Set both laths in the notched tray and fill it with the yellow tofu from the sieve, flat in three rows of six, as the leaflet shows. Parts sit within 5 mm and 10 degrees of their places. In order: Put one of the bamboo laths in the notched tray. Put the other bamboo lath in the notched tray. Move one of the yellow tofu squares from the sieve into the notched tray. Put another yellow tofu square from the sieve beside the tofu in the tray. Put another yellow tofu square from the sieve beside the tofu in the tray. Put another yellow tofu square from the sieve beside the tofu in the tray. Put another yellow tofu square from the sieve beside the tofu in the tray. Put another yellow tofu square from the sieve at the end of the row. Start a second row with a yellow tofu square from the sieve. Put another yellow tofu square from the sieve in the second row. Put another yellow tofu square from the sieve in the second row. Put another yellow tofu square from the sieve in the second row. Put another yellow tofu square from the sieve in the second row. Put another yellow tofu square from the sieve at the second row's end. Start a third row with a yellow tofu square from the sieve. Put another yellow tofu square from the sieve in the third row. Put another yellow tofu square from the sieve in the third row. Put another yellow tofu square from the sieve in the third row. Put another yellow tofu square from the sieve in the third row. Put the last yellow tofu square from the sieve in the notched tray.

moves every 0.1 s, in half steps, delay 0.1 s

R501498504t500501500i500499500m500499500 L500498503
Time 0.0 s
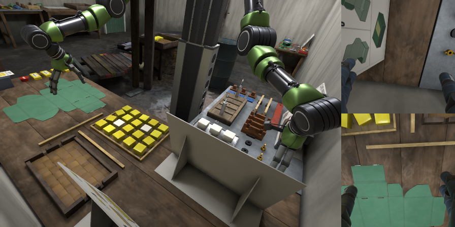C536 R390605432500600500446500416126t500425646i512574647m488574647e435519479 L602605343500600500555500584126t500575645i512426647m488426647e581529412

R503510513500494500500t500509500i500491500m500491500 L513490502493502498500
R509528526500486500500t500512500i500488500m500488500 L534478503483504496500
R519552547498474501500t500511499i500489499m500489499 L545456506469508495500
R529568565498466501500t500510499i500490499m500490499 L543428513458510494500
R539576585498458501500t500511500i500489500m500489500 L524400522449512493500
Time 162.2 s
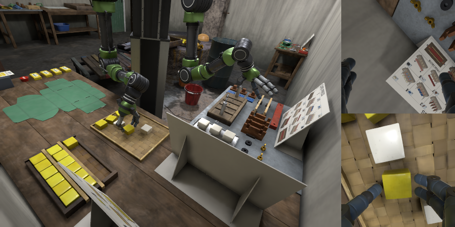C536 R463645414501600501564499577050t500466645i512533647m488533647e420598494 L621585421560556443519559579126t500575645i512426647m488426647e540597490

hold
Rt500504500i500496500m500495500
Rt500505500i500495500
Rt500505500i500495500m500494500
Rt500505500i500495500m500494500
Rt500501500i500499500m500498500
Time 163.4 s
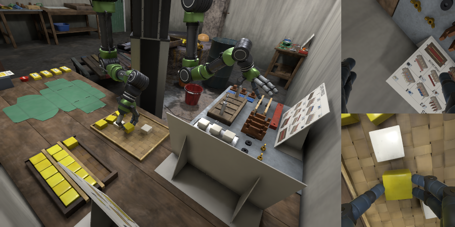C536 R462641413501600501564499577041t500470645i512529647m488529647e420598494 L621585421560556443519559579126t500575645i512426647m488426647e540597490

R422450440
R401472424500496500500
R390488415
R386496410498496501500
R386498410498496501500
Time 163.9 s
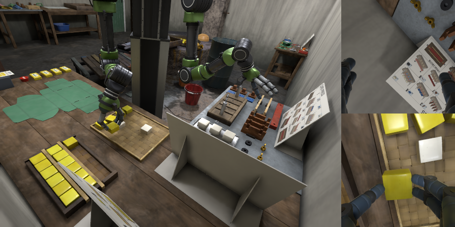C536 R445633399501600501562499578041t500470645i512528647m488528647e423598491 L621585421560556443519559579126t500575645i512426647m488426647e540597490

R386500413497496503500
R389502416497496503500
R394502420
R412504431498496501500
R432506448
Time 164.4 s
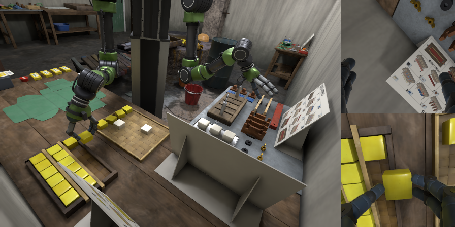C536 R421633381500600500560499580041t500470645i512528647m488528647e424597480 L621585421560556443519559579126t500575645i512426647m488426647e540597490

R460504469
hold
hold
R498498501
hold
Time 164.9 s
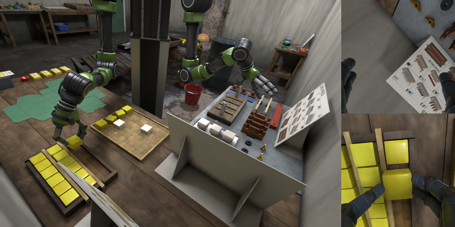C536 R414634375500600500559500581041t500470645i512528647m488528647e423596474 L621585421560556443519559579126t500575645i512426647m488426647e540597490

hold
R500512503
R500524506
R500536506
R498540504500502500500
R498540504
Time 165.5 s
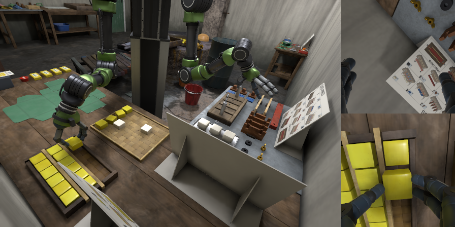C536 R414636375500600500559500581041t500470645i512528647m488528647e423596475 L621585421560556443519559579126t500575645i512426647m488426647e540597490

R497538505
R497528505
R498520504
R500510503
hold
